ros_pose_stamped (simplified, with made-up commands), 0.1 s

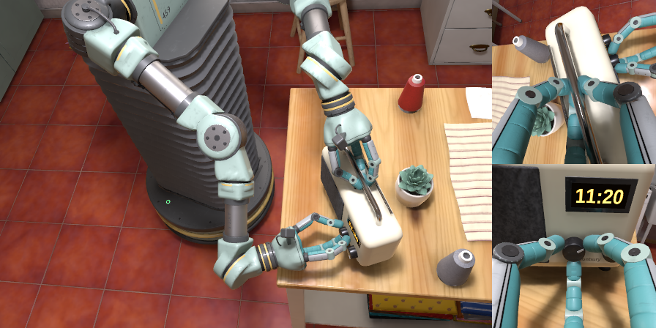R 657 -339 75, 76 65 0, 57 -67 -48, 24, tips 0 -20 146, 17 10 146, -17 10 146. L 672 -262 193, 53 -47 -71, -69 -73 -3, 0, tips 0 11 145, 4 -5 145, -4 1 144. Camera 723 -705 965, -32 43 -84, 90 42 -12
right_pose: {position: {x: 0.6573, y: -0.3395, z: 0.0749}, orientation: {x: -0.703, y: -0.072, z: -0.583, w: 0.400}}
right_gripper: {position: 0.0243}
right_thumb: {thumb_x: 0.0000, thumb_y: -0.0204, thumb_z: 0.1459}
right_index: {index_x: 0.0174, index_y: 0.0102, index_z: 0.1460}
right_middle: {middle_x: -0.0173, middle_y: 0.0099, middle_z: 0.1458}
left_pose: {position: {x: 0.6722, y: -0.2622, z: 0.1926}, orientation: {x: 0.856, y: -0.347, z: 0.361, w: 0.128}}
left_gripper: {position: 0.0000}
left_thumb: {thumb_x: 0.0000, thumb_y: 0.0106, thumb_z: 0.1455}
left_index: {index_x: 0.0038, index_y: -0.0047, index_z: 0.1455}
left_middle: {middle_x: -0.0044, middle_y: 0.0011, middle_z: 0.1442}

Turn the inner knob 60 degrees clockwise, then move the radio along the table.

right_pose: {position: {x: 0.6564, y: -0.3394, z: 0.0755}, orientation: {x: -0.703, y: -0.073, z: -0.584, w: 0.399}}
right_gripper: {position: 0.0292}
right_thumb: {thumb_x: 0.0000, thumb_y: -0.0226, thumb_z: 0.1458}
right_index: {index_x: 0.0186, index_y: 0.0109, index_z: 0.1459}
right_middle: {middle_x: -0.0184, middle_y: 0.0106, middle_z: 0.1456}
left_pose: {position: {x: 0.6714, y: -0.2616, z: 0.1957}, orientation: {x: 0.856, y: -0.347, z: 0.361, w: 0.129}}
left_gripper: {position: 0.0225}
left_thumb: {thumb_x: 0.0000, thumb_y: -0.0100, thumb_z: 0.1326}
left_index: {index_x: -0.0212, index_y: 0.0117, index_z: 0.1237}
left_middle: {middle_x: 0.0206, middle_y: 0.0116, middle_z: 0.1243}
